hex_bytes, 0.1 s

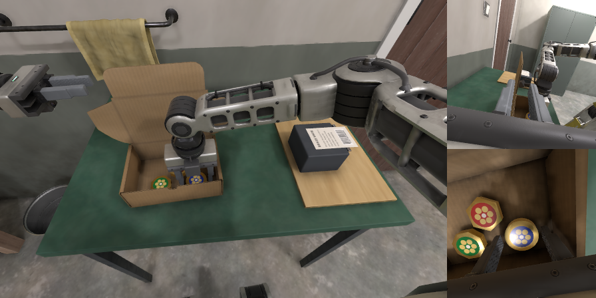R -73 451 280, 0 100 0, 99 0 16, 65. L -281 224 354, 99 0 15, 15 0 -99, 24. Base. Head -8 50. Camera 480, 0 77 64, 100 0 0

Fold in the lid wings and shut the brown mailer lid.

8007FD733800800800692800800800800800800C8C800800800800800
